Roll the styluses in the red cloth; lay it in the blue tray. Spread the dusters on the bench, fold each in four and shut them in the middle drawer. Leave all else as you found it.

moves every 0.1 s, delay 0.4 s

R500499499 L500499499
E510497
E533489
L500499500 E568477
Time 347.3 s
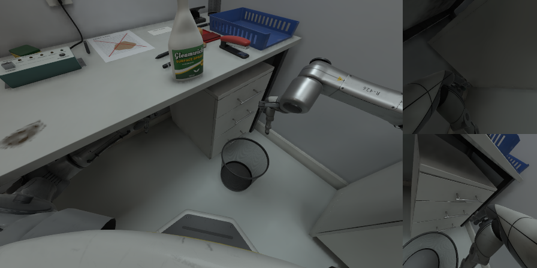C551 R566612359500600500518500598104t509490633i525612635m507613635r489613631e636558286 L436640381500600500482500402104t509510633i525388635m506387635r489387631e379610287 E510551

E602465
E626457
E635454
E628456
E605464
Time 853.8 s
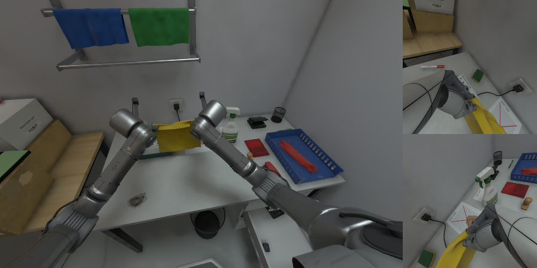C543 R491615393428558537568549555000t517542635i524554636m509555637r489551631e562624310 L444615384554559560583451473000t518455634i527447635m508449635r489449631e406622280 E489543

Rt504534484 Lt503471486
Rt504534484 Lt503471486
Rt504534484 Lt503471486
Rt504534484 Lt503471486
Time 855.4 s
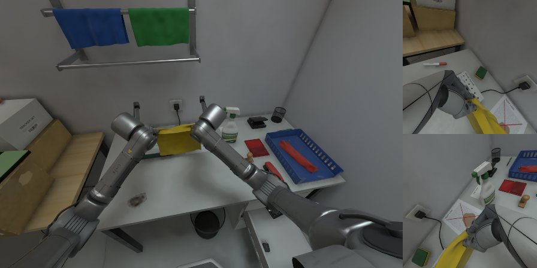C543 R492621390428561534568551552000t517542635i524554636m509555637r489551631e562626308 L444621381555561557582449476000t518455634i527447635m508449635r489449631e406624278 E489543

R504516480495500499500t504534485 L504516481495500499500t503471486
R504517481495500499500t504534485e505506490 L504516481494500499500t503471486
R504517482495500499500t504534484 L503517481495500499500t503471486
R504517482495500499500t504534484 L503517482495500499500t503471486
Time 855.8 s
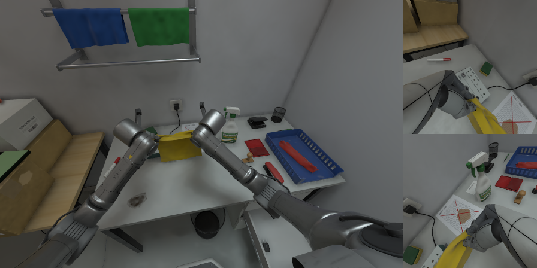C543 R492628386429564530569553549000t517542635i524554636m509555637r489551631e563629305 L445628377555563554582447479000t518455634i527447635m508449635r489449631e406626274 E489543

R503517481495499499500t504534484 L503518481495500499500t503471486
R503517481495499499500t504534484 L503517481494500499500t503471486
R504517481495500499500t504534484 L504517481494500499500t503471486e499505490
R504516482494500499500t504534484 L504516482495500499500t503471486
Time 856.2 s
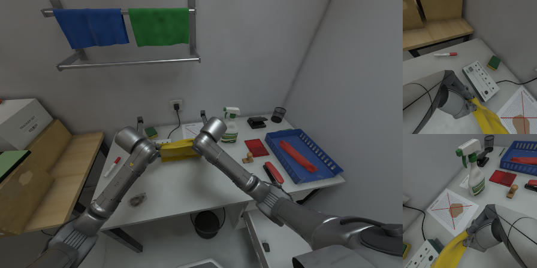C543 R494636379430567526570556545000t517542635i524554636m509555637r489551631e565632300 L446636370556566549581444483000t518455634i527447635m508449635r489449631e407630269 E489543

R504516482494500499500t504534484 L503517482495500499500t503471486
R503517482495500499500t504534484 L503516482495500499500t503471486
R503517481495500499500t504534484e505505488 L504517481494500499500t503471486
R504517481495500499500t504534484 L504517481495500499500t503471486
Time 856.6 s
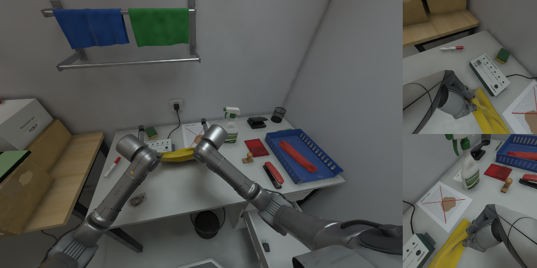C543 R495643371431569521570558542000t517542635i524554636m509555637r489551631e566636294 L448643362557569544580442487000t518455634i527447635m508449635r489449631e408633264 E489543

R504517481495500499500t504534484 L504517481495500499500t503471486
R504518481495500499500t504534484 L503517481495501499500t503471486
R504517482495500499500t504534485 L503517481494501499500t503471486
R504517482494500499500t504534485 L503517482495500499500t503471486
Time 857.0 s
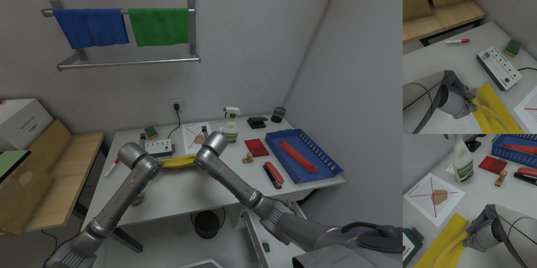C543 R497650364432571516571560537000t517542635i524554636m509555637r489551631e567638289 L449650355558571540579440492000t518455634i527447635m508449635r489449631e408636259 E489543

R503517481494500499500t504534484 L504517482495500499500t503471486e500504490
R503517481495500499500t504534484 L504517481495500500500t503471486
R504516482495500499500t504534484 L503517481495500500500t503471486
R504514480496500499500t504534484e507503488 L504514480496500499500t503471486
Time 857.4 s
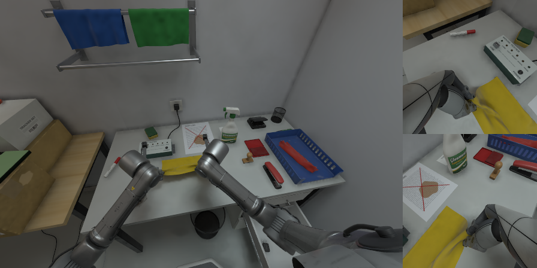C543 R498658356433573511572561533000t517542635i524554636m509555637r489551631e568641283 L450658347559573534578438495000t518455634i527447635m508449635r489449631e409638253 E489543

R504510477t504534484 L504510478497500499500t503471486
R505508475498499500500t504534484 L505508476498500500500t503471486
R505507475498499500500t504534484 L505507475498500500500t503471486
R505507476498500500500t504534484 L505507475498500500500t503471486
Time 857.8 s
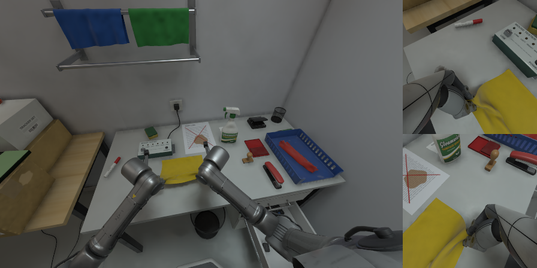C543 R500665349434575505573563528000t517542635i524554636m509555637r489551631e569643277 L452665340560575529578438500000t518455634i527447635m508449635r489449631e410640248 E489543

R505507476498500499500t504534484 L504507476498500499500t503471486e498503483
R503504483t504534484 L503505482t503471486e497501488
R501502491t504534484 Lt503471486
R500500498t504533484 Lt503471486
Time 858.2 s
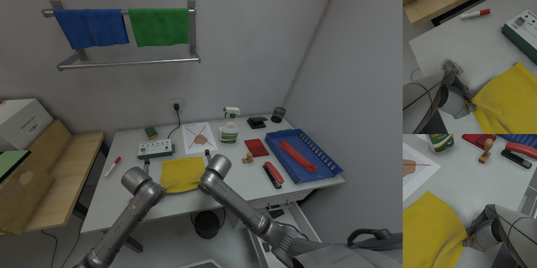C543 R501669340434575502573563527000t517542635i524554636m509555637r489551631e572645270 L453669331560575527578437502000t518455634i527447635m508449635r489449631e410642240 E489543

Rt504533484 Lt503471486
Rt504533485 Lt503471486
Rt504534485 Lt503471486
Rt504532485i496483492m496488493r500501500 Lt503472487i494516493m498508496r500499500
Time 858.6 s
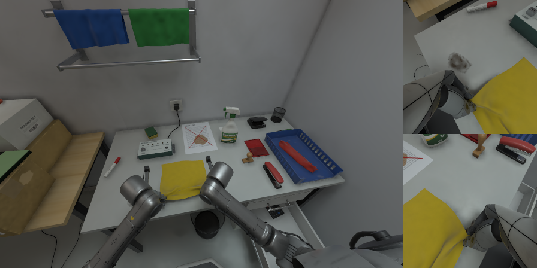C543 R502671333435576501573563526000t517542635i524554636m509555637r489551631e573646265 L455671324561575526577436503000t518455634i527447635m508449635r489449631e410643235 E489543

Rt502519491i499496498m497496495r500507501 Lt501485493i497503498m499500498r500493501
Rt499499498i500508500m499509498r500518502 Lt499505499i500492500m499487500r500482502
Rt498486500i500513500m501517501r500519500 Lt497515500i500488499m499484500r500481500
Rt497483500i499516499m500514500r500514500 Lt497517500i499484499m499481501r500486500
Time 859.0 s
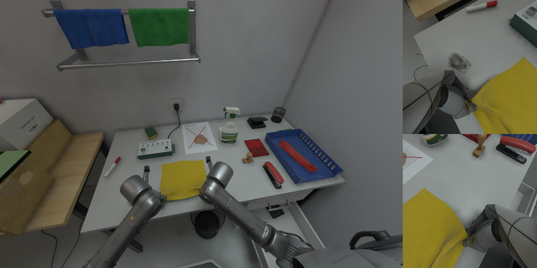C543 R502671333435576501573563526000t517542635i524554636m509555637r489551631e573646265 L455671324561575526577436503000t518455634i527447635m508449635r489449631e410643235 E489543

Rm500512500r500506499 Lt498513501m499487501r500494499
Rt499495500i499505500m500505500 Lt499504500i500493500m499494500
Li500499500m500499500
Rt500501500i500499500 Lt500499500
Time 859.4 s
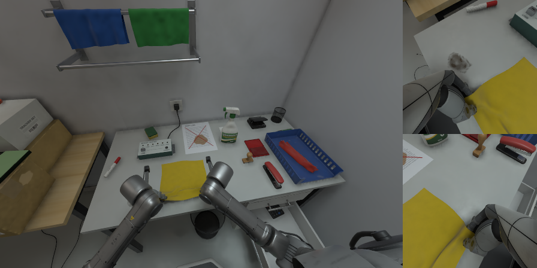C543 R502671333435576501573563526011t516537634i525564636m507565635r489569632e573646265 L455671324561575525577436503010t516464634i525438635m507436635r489431632e410643235 E489543

Rt500501500
hold
hold
Le505501500
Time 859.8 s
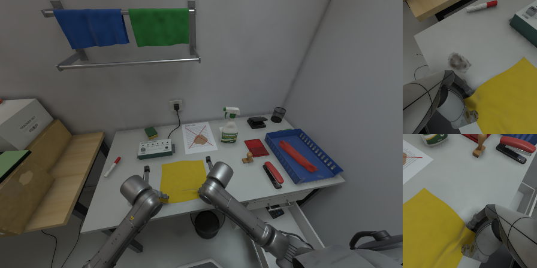C543 R503671333435576501573563525026t515529634i524572635m506572635r489572632e573646265 L455671324561575525577436503027t515471634i524428635m507428635r489428632e410643235 E489543

Le518506496
Le532510493
Le539510492
R501499499500500499500 L501499499500500502500e537508495
R503499499501501493500 L499499498499499508500e525504503
R504498500503503487500 L496499498497497514500
R502496501504503484500e497494525 L495498498497497517500
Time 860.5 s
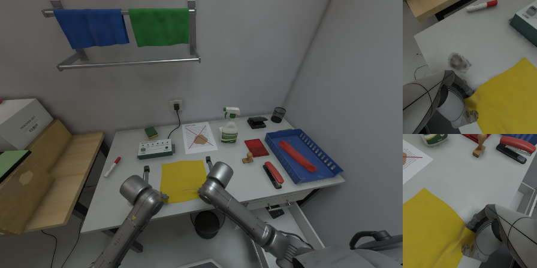C543 R503671333435576501573563525026t515529634i524572635m506572635r489572632e573646265 L455671324561575525577436503026t515471634i524428635m507428635r489428632e416645233 E489543

R500496500503503483500e527472567 L496497499497497517500e514499513
R503498500503503483500e544447601 L496497500498497517500e559503501
R511501501503503484500e534438599 L497499498497497517500e564503497
R512501501501502489500e514457561 L498500495496497517500e545500500
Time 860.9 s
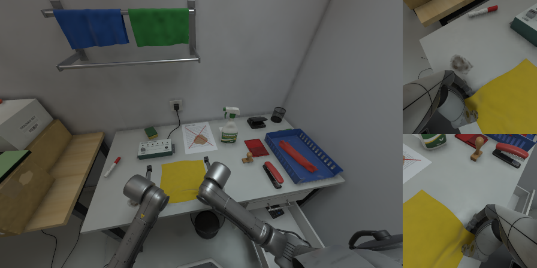C543 R504671333442581503579556525026t515529634i524572635m506572635r489573632e572645267 L453671323553581524583444506026t515471634i524428635m507428635r489428632e426647233 E489543

Re504480526 L496499496497497518500e527498504
L496499497498497513500e519498503
R499499499 Le510498502
hold
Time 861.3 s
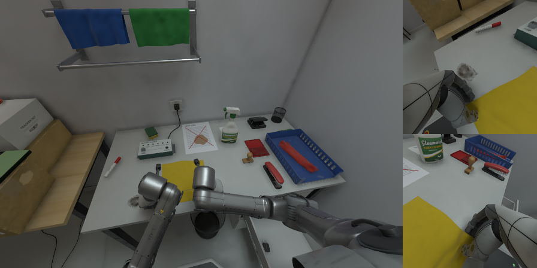C543 R506672333462592511591534524026t515529634i524572635m507572635r489573632e583629298 L450671323532592523593465511026t515471634i524428635m507428635r489428632e442648234 E489543

hold
hold
hold
hold
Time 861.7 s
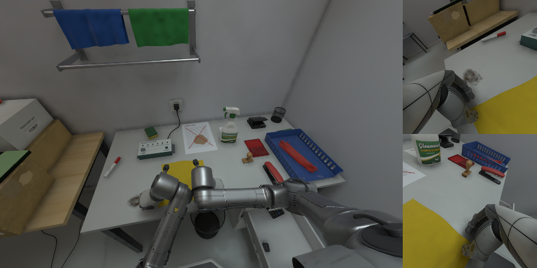C543 R507672334466593511592531523026t515529634i524572635m507572635r489573632e584624305 L448671322515597520597482515026t515471634i524428635m507428635r489428632e450647235 E489543

R499499499 L499500500
hold
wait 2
R502495502499499505500t500497500i500503500m500503500r500503500 L497494501502502494500t500503500i500497500m500497500r500497500e491501501
R505491504499498510500t499495500i500505500m500505500r500505500 L495490503504503487500t499504500i500495500m500495500r500495500e483502500
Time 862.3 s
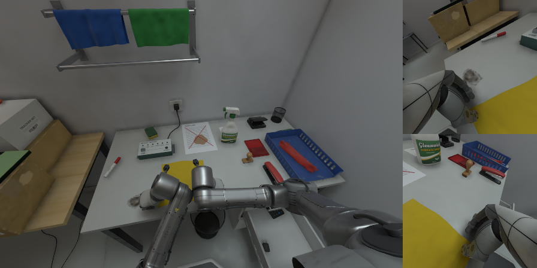C543 R507672334466593511592531523026t515529634i524572635m507572635r489573632e584624305 L448672322515597520597482515026t515471634i524428635m507428635r489428632e450647235 E489543

R507489506499498513500 L493488504505503483500e478502500
R506489505499497513500 L493489503504503482500e479501500
R507489505499497513500 L493489503504504482500e484501499
R507488506499497513500 L493489504505504483500e485500499
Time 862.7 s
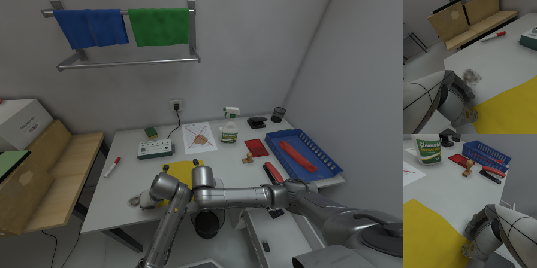C543 R507671334464593510591533524027t515529634i524572635m507572635r489573632e585624304 L448671322518596521597479514027t515471634i524428635m507428635r489427632e449648235 E489543

R507489506498498514500 L494490504505504483500e481500499
R505489506499497512500e520498485 L494490504505504484500e476499499
R502492506502492506500e509503488 L496492505504509492500e468498502
R498495506505486498500 L499494506503514502500e461495507
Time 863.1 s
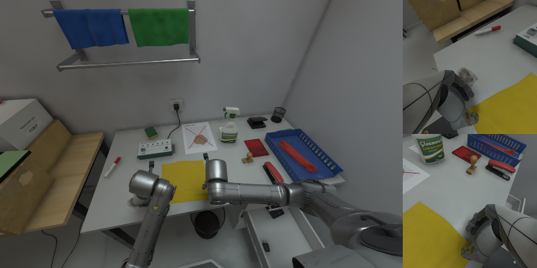C543 R509667336448585507583549526036t514525634i525577635m507577635r489577632e596621302 L447666324541587525589456508035t514475634i525423635m507423635r489423632e442648235 E489543

R496497506506484494500 L501497506503517507500e458493510
R495497506506483494500 L501498506503517508500e466493509
R496497505506483494500 L502498506504517508500e474493509
R496497504506483494500 L502497506504517508500
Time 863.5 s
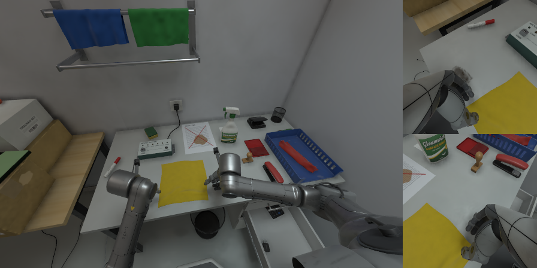C543 R511662339435576502573561530036t514525634i525577635m507577635r489577632e604619297 L445662327559576526579439498035t514475634i525423635m507423635r489423632e432648234 E489543

R496497504506483494500 L502497506504517508500
R495497505506484494500 L502497506503516508500
R495497505506484494500 L502497506503516508500
R495497505506483493500 L503497506504517507500
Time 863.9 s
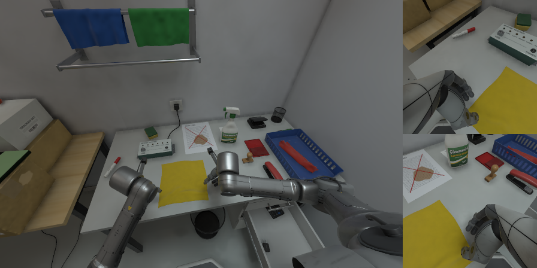C543 R510662341442581494568552552036t514525634i525577635m507577635r489577632e604615302 L446662329556582516582448476035t514475634i525423635m507423635r489423632e418645238 E489543

R496497504506483493500 L503497506504517507500
R496497504506484494500 L502497506503517508500
R495497504506484495500 L503497506503517508500e482490512
R495497504506483494500 L503497505504516507500e482490510
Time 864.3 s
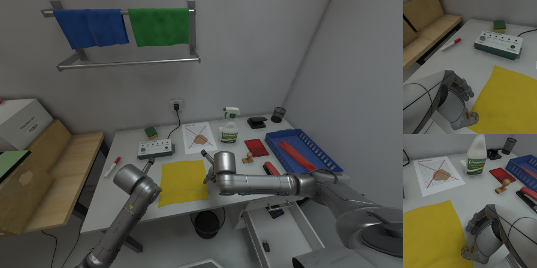C543 R508661343452587489557541571036t514525634i525577635m507577635r489577632e603612307 L447661332548587507580460455035t514475634i525423635m507423635r489423632e411642241 E489543

R495497504507483494500 L503497506504516507500
R495497504506483494500 L502497505504517508500
R496497504506484494500e498487511 L503497505503517508500
R496497504506484494500 L503498505503516507500
